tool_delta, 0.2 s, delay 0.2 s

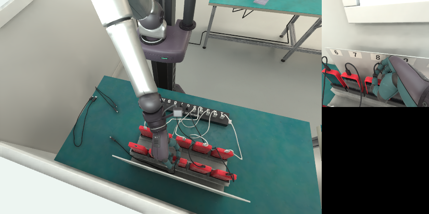R 33 561 69, 58 76 -29, -35 -8 -93, 0, tips 18 36 106, 19 53 108, 7 45 63, -10 43 56, -22 42 51. Base. Camera 754, -5 89 45, 100 6 0

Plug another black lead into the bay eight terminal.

R499499505500499500500t502516490i503485489m500500500r500500500l500500500 B500500500
